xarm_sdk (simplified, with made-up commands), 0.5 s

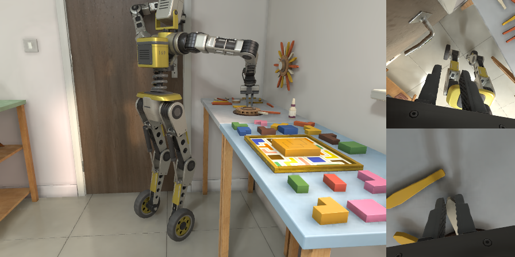R 411 -360 854, 11 1 -99, 47 -88 5, 15. L 320 210 1300, 0 0 -100, 0 -100 0, 28. Base. Camera -1053 -1295 1145, 69 68 -26, 70 -71 0
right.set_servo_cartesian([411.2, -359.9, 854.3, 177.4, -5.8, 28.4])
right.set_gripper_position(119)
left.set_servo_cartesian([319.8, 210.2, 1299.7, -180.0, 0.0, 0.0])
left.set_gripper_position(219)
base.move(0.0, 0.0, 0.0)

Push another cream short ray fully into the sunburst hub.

right.set_servo_cartesian([389.4, -372.5, 851.4, 177.3, -5.0, 28.0])
right.set_gripper_position(0)
left.set_servo_cartesian([319.7, 210.2, 1299.7, -180.0, 0.0, 0.0])
base.move(0.3, 0.1, 0.0)
